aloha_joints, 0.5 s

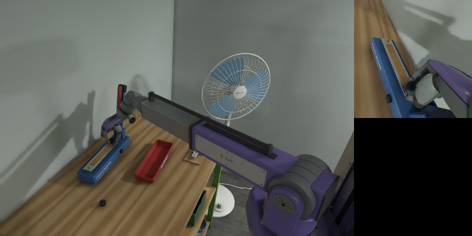R joints 42 86 258 34 -67 -67, 715 -453 81, 0 0 -100, 96 27 0, 20, tips 16 30 121, 24 65 123, 6 65 123, -8 28 66, -17 31 56. Torso joints 646. Base. Camera 385 493 860, 3 -83 -56, -100 -6 4
[0.742, 1.495, 0.258, 0.602, -1.169, -1.164, 0.22, 0.016, 0.030, 0.121, 0.024, 0.065, 0.123, 0.006, 0.065, 0.123, -0.008, 0.028, 0.066, -0.017, 0.031, 0.056, 0.646, 0.000, 0.000, 0.000]

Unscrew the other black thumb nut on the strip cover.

[0.665, 1.490, 0.207, 0.211, -0.858, -0.339, 0.29, 0.016, 0.028, 0.121, 0.024, 0.068, 0.123, 0.006, 0.069, 0.123, -0.008, 0.028, 0.065, -0.016, 0.031, 0.057, 0.646, 0.000, 0.000, 0.000]
